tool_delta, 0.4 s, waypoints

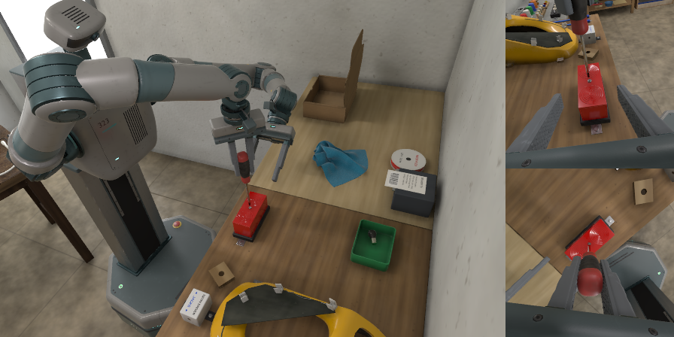R -83 643 703, 0 100 -1, -96 0 -26, 29. L -45 749 790, -35 50 -79, -92 0 40, 85. Base. Camera 875, -6 67 74, 100 9 0

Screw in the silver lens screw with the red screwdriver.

R502498500500500369490 L500500501 B500500500
